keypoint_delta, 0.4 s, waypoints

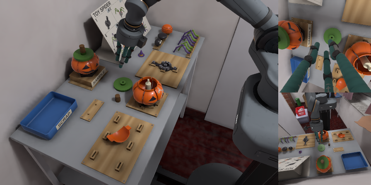R -79 604 771, -26 95 16, 88 16 46, 31. Base. Camera 757, 0 72 69, 100 0 0

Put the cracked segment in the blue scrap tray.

R558471458521509488507502489 B499500500
